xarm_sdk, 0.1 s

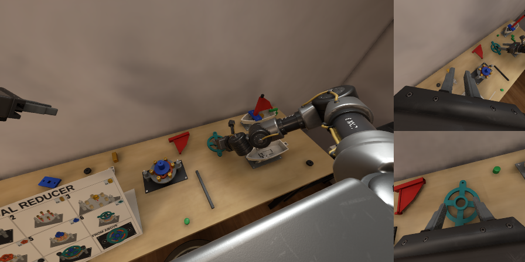R 557 -323 66, 71 0 -71, 0 -100 0, 62. L 598 252 415, 41 -49 -77, -77 -64 0, 23. Base. Camera 124 -27 711, 62 -23 -75, -35 -94 0
right.set_servo_cartesian([557.0, -323.1, 65.6, 179.7, -45.1, 0.1])
right.set_gripper_position(480)
left.set_servo_cartesian([598.0, 251.8, 414.7, 180.0, -40.0, -50.0])
left.set_gripper_position(178)
base.move(0.0, 0.0, 0.0)

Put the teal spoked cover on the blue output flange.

right.set_servo_cartesian([562.5, -323.0, 55.5, 179.7, -45.2, 0.1])
left.set_servo_cartesian([597.9, 251.7, 414.8, 180.0, -40.0, -50.0])
